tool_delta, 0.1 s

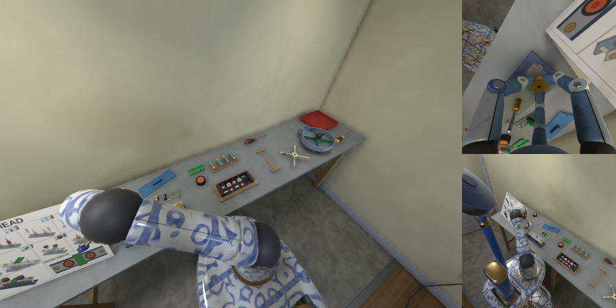R -471 715 199, -1 100 0, -65 0 76, 21, tips 0 -18 145, 17 7 145, -15 10 145. Base. Camera 803, 0 74 67, 100 0 0

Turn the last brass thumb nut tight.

R500500500500500501492t500499500i500499500m501501500 B500500500
